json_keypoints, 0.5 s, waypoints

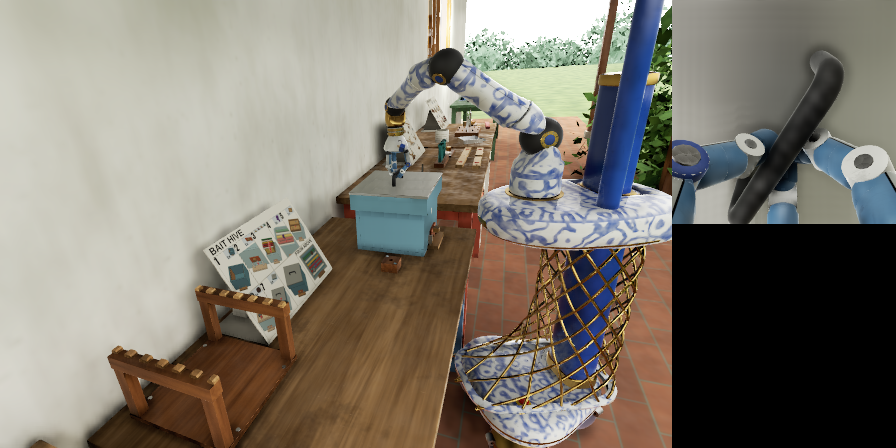R 420 -323 256, 0 4 -100, 90 -44 -1, 0, tips 0 -11 145, 5 2 145, -5 2 145. Base. Camera 670 1076 649, 0 -92 -38, -100 3 -8
{"arm": {"points": [420.2, -327.7, 376.1, 411.3, -319.1, 256.4, 429.3, -327.9, 256.1], "thumb": [0.0, -11.4, 145.0], "index": [5.2, 2.1, 145.0], "middle": [-4.7, 1.8, 145.0]}, "base": [0.0, 0.0, 0.000]}

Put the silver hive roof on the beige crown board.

{"arm": {"points": [419.1, -326.7, 369.9, 396.6, -311.5, 250.3, 442.1, -333.8, 249.6], "thumb": [0.0, -24.9, 146.3], "index": [20.6, 12.0, 146.4], "middle": [-20.6, 12.6, 146.5]}}
